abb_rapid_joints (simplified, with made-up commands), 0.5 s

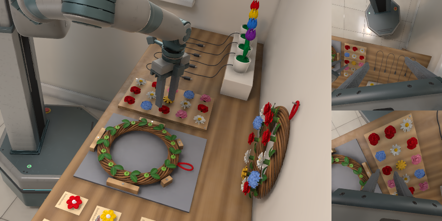R joints -45 125 30 122 -78 61 -79, 490 -372 61, 0 0 -100, 77 64 0, 50. L joints 122 16 -85 107 -57 93 -87, 441 -11 313, 0 0 -100, 0 100 0, 128. Torso joints 584. Camera 346 -1194 728, 14 75 -65, 99 -8 12
T_ROB_R: MoveAbsJ [-44.7,125.1,30.3,121.7,-78.2,61.2,-79.4], v10, fine, tool0;
T_ROB_R: g_MoveTo 49.7;
T_ROB_L: MoveAbsJ [121.6,16.1,-85.5,106.9,-57.1,93.3,-87.0], v10, fine, tool0;
T_ROB_L: g_MoveTo 128.0;
Set_torso [584.5];

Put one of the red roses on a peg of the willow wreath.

T_ROB_R: MoveAbsJ [-49.1,125.6,29.6,121.2,-81.9,57.8,-77.9], v60, fine, tool0;
